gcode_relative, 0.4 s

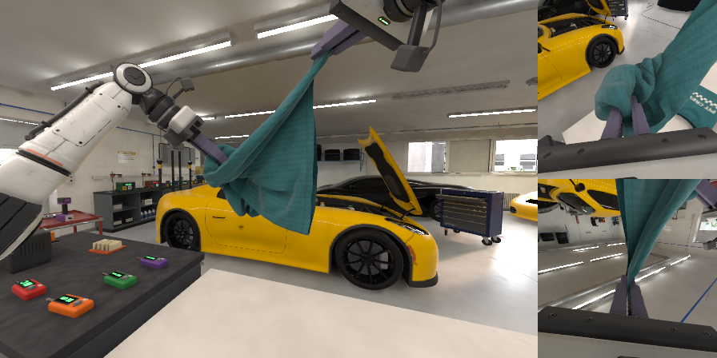R 546 87 821, 73 66 16, -68 71 17, 4. L 564 333 591, 66 -41 -63, -51 -86 2, 15. Base. Head 23 3. Camera 154 36 580, 92 39 -5, 39 -92 0

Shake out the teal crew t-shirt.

T1 G91 G1 X0.5 Y0.0 Z0.3 A0.0 B0.0 C0.0 S1.3
T2 G91 G1 X0.0 Y0.0 Z-1.2 A0.0 B0.0 C0.0 S55.0
